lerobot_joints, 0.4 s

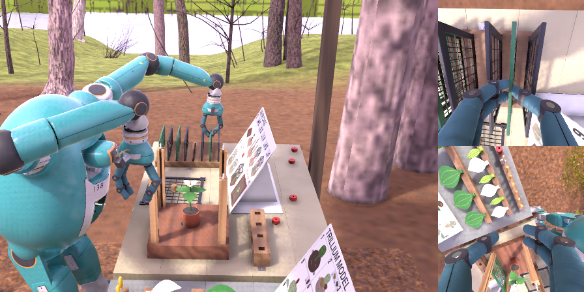R joints 124 92 -87 113 -62 98 58, 376 -304 345, 0 0 -100, -99 17 0, 40, tips 0 -29 145, 12 28 146, -12 28 147. L joints 87 98 -106 64 -62 73 -12, 367 670 118, -7 -2 -100, 98 17 -7, 0, tips 0 8 145, 12 -9 146, -12 -9 146. Torso joints 471. Base. Camera 772 -1373 974, -16 90 -40, 98 19 2
{"right_j1.pos": 123.6, "right_j2.pos": 91.6, "right_j3.pos": -87.2, "right_j4.pos": 113.0, "right_j5.pos": -61.8, "right_j6.pos": 98.2, "right_j7.pos": 57.7, "right_grip.pos": 31, "right_thumb_x.pos": 0.0, "right_thumb_y.pos": -28.7, "right_thumb_z.pos": 145.3, "right_index_x.pos": 11.5, "right_index_y.pos": 28.0, "right_index_z.pos": 146.4, "right_middle_x.pos": -11.5, "right_middle_y.pos": 28.0, "right_middle_z.pos": 146.8, "left_j1.pos": 87.3, "left_j2.pos": 98.1, "left_j3.pos": -105.6, "left_j4.pos": 64.5, "left_j5.pos": -62.0, "left_j6.pos": 72.7, "left_j7.pos": -12.4, "left_grip.pos": 0, "left_thumb_x.pos": 0.0, "left_thumb_y.pos": 8.2, "left_thumb_z.pos": 144.8, "left_index_x.pos": 11.5, "left_index_y.pos": -8.7, "left_index_z.pos": 146.3, "left_middle_x.pos": -11.5, "left_middle_y.pos": -8.7, "left_middle_z.pos": 146.1, "t1.pos": 471.4, "forward.pos": 0.0, "left.pos": 0.0, "turn_left.pos": 0.0}

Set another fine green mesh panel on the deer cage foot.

{"right_j1.pos": 123.6, "right_j2.pos": 91.6, "right_j3.pos": -87.2, "right_j4.pos": 113.0, "right_j5.pos": -61.8, "right_j6.pos": 98.1, "right_j7.pos": 57.7, "right_grip.pos": 31, "right_thumb_x.pos": 0.0, "right_thumb_y.pos": -29.1, "right_thumb_z.pos": 145.2, "right_index_x.pos": 11.5, "right_index_y.pos": 27.3, "right_index_z.pos": 146.4, "right_middle_x.pos": -11.5, "right_middle_y.pos": 28.1, "right_middle_z.pos": 147.2, "left_j1.pos": 90.3, "left_j2.pos": 99.9, "left_j3.pos": -103.8, "left_j4.pos": 65.2, "left_j5.pos": -64.3, "left_j6.pos": 77.1, "left_j7.pos": -11.5, "left_grip.pos": 0, "left_thumb_x.pos": 0.0, "left_thumb_y.pos": -17.9, "left_thumb_z.pos": 128.7, "left_index_x.pos": 11.5, "left_index_y.pos": 12.4, "left_index_z.pos": 135.0, "left_middle_x.pos": -11.5, "left_middle_y.pos": 11.3, "left_middle_z.pos": 135.8, "t1.pos": 471.5, "forward.pos": -0.2, "left.pos": -0.1, "turn_left.pos": 0.0}
